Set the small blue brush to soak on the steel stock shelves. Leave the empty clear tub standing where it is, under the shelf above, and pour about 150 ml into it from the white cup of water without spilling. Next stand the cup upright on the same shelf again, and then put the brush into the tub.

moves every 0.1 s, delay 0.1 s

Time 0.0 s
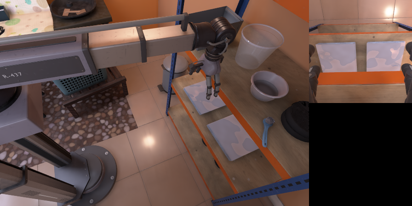C557 R555646371500600500463500593126t518426647i518574647m482574647r482426647e530584366

hold
R500500500501502498500
R499500499501505495500
R498499498504510491500
R498497498507515486500
R498493496511519484500
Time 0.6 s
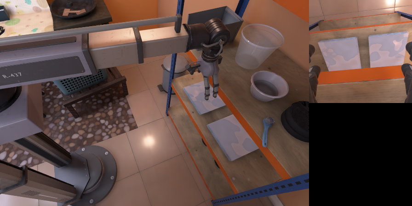C557 R555645370514599505477499597126t518426647i518574647m482574647r482426647e521584362

R498490495514521483500
R498486495518521484500
R499483496520520486500
R501481497521520489500
R502480496523520491500
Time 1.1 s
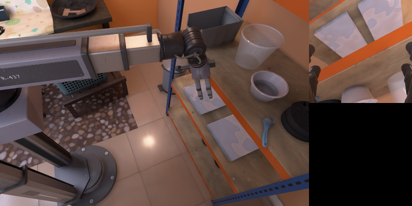C557 R555637369546586523512468594126t518426647i518574647m482574647r482426647e502584351

R504479497524520493500
R506479497524520496500
R508480498524520498500
R510481498524520500500
R512482499524520501500
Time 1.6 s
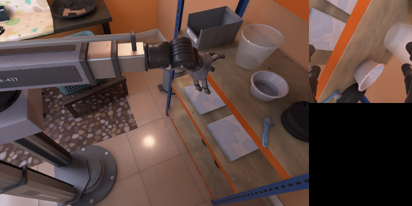C557 R559626368564567537539430560126t518426647i518574647m482574647r482426647e495584342

R512484499524520502500
R513484499525520503500
R514484499526519504500
R514484499526518504500
R515485499525517504500
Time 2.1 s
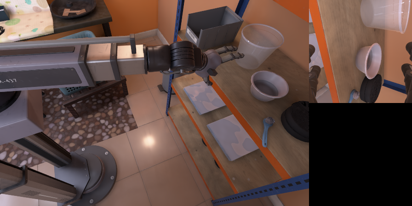C557 R567617367575552540556417504126t518426647i518574647m482574647r482426647e496584340

R515486499525517505500
R516486498527517505500
R516486498527516505500
R516486499527515505500
R516486499527514505500
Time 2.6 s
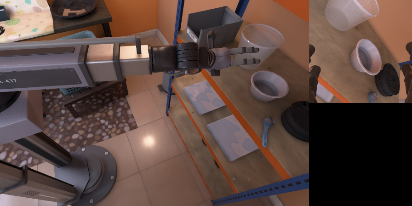C557 R576609366583540538555435448126t518426647i518574647m482574647r482426647e499584340

R517486499528514505500
R516487498528514505500
R516487498528513505500
R516487499527512504500
R515488499525511504500
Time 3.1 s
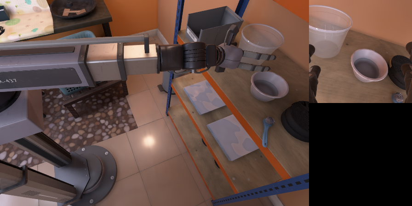C557 R585601365590527534540478411126t518426647i518574647m482574647r482426647e505584342

R511491499520508503500
R507494499513505502500
R504496500507503501500
hold
hold
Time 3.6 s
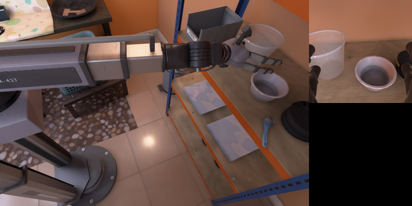C557 R589598364592522531532500405126t518426647i518574647m482574647r482426647e507584343

hold
Rt500498499i500502499m500502499r500498499
R500500500t500490495i500510495m500510495r500490495
Rt500481488i500520489m500520489r500480489
Rt500477483i500525484m500525484r500475484
Rt500481485i500520486m500520486r500480486
Rt500490491
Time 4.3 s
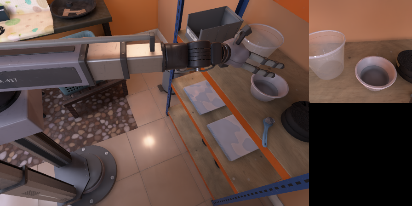C557 R589598364592523531532500405126t518402630i518598633m482598633r482402633e507584343

Rt500497497
Rt500500499
Rt500501500i500500499m500500499
R501502498500500501500t500506505i500493504m500493504r500507504
R504505495499500502500t500512510i500487508m500487508r500513508
R508510491498500505500t500503503i500497503m500497503r500504504
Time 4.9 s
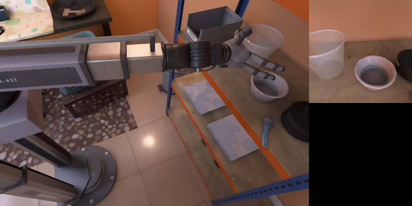C557 R589599363592524531532500405126t518405632i518595633m482595633r482404633e508584342

R512515486498499507500t500510506i500485509m500485509r500515509
R514517484497499508500t500504503i500497502m500497502r500503501
R513517485497500508500t500504503i500499499m500499499r500499498
R511515487497500507500i500502498m500502498r500498498
R508510491498500505500
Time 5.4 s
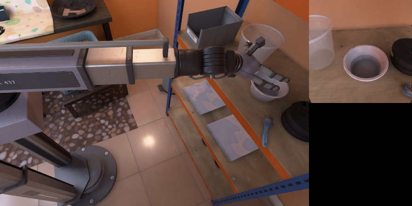C557 R596608355587538531533500406126t518411637i518590636m482590636r482409636e517584336

R504506495499500503500
hold
R500501500
hold
hold
R500502500
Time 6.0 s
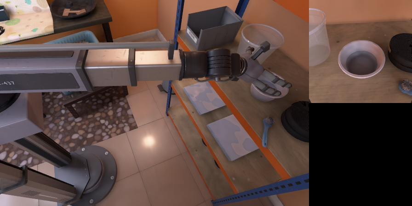C557 R597609354586541530533500406126t518411637i518589637m482589637r482411637e519584335

R500507500e500507500
R500514500e500514500
R500521500e501519500
R500526500e501522500
R500529500e502523501
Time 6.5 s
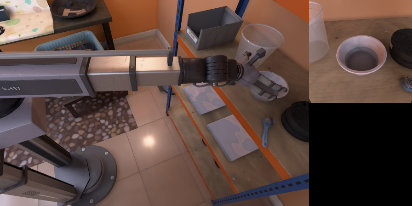C557 R597618354586541530533500406126t518411637i518589637m482589637r482411637e519593335

R500528500e502522501
R500525500e501522500
R500524500e500521500
R500525500e501521500
R500524500e500521500
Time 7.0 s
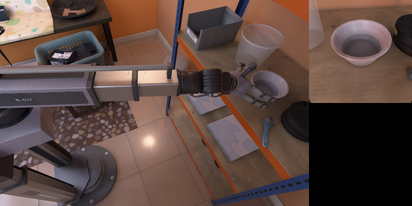C557 R597631354585542530533500406126t518411637i518589637m482589637r482411637e519605335

R500524500e500522500
R500523500e500522500
R500519500e499521500
R500513500e499515500
hold
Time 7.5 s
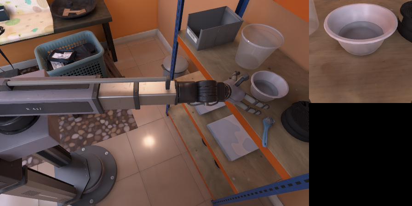C557 R597642354586541530533500406126t518411637i518589637m482589637r482411637e519617335

hold
R503499501
R507500503
R512500505
R517499506
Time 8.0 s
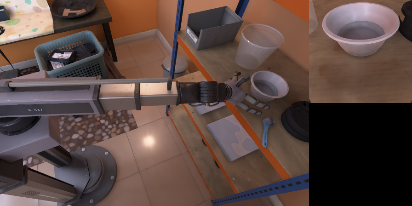C557 R600641355586541530533500406126t518411637i518589637m482589637r482411637e522617336

R522499508
R524500509
R524500509
R523499508
R522499508
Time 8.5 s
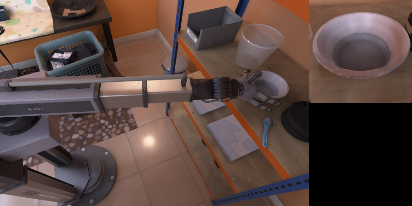C557 R612641359586540530533500406126t518411637i518589637m482589637r482411637e534617339

R520499507
R513499505500500500500
R508499504
hold
hold
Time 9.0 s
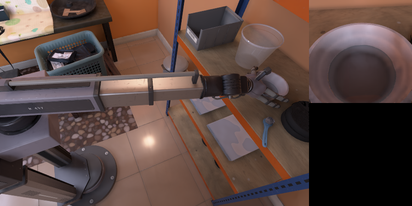C557 R619641362586540530533500406126t518411637i518589637m482589637r482411637e541616342

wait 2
Rt500502502i500498502m500498502r500502502
Rt500504503i500496503m500496503r500505503
Rt500505503i500496503m500496503r500505503
Rt500505504i500495504m500495504r500505504
Ri500495503m500495503
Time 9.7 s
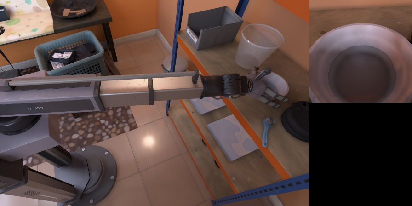C557 R619641362586540530533500406126t518415640i518586639m482586639r482415639e541616342

Rt500503502i500495503m500495503r500504503
Rt500505503i500494504m500494504r500506504
Ri500496503m500496503r500507504
Ri500495503m500495503r500506504
Rt500498499i500494503m500494503r500507503
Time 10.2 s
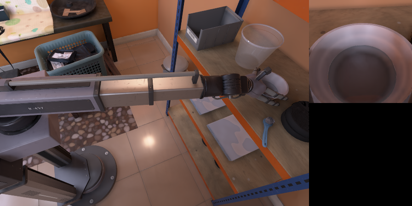C557 R619641362586540530533500406126t518421644i518579644m482579644r482422645e541616342

Ri500493502m500493502r500507501
Rr500507500
Ri500501500m500496500r500505500
Rm500495500r500505500
Rm500495500r500505500
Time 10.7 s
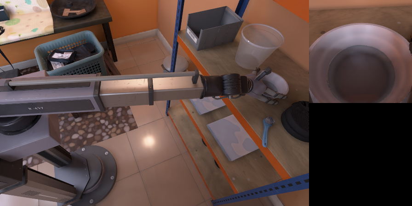C557 R619641362586540530533500406126t518419643i518575646m482570647r482432647e541616342

Rm500495500r500505500
Rm500495500r500505500
Rm500495500r500505500
Rm500495500r500505500
Rm500495500r500505500
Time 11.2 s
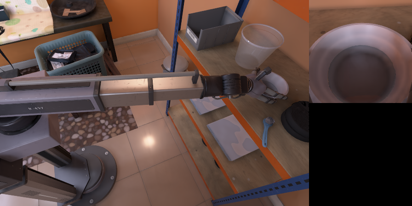C557 R619641362586540530533500406126t518419643i518577645m482562647r482440647e541616342

Rt500510504i500495502m500498500r500502500
Rt500514506i500489504m500493502r500507502
Rt500516506i500483505m500486502r500513502
Rt500512504i500483505m500483502r500513501
R501501500r500512501
